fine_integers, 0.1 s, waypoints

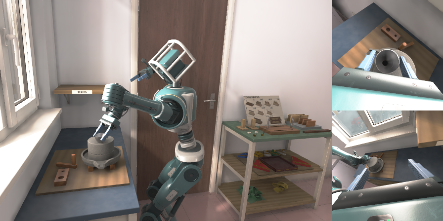R 314 -213 446, 65 61 -46, 61 -77 -16, 110. L 407 243 187, 44 51 -74, 76 -65 0, 66. Base. Camera -10 1323 624, 7 -97 -24, -100 -8 4
31395,-21312,44587,-22547,-6683,-12701,11000,40723,24300,18742,-24315,-11306,-9396,6575,0,0,0

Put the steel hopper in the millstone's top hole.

31366,-21245,44593,-22548,-6683,-12701,11000,40715,24287,18812,-24418,-11245,-9211,7805,78,-9,-3
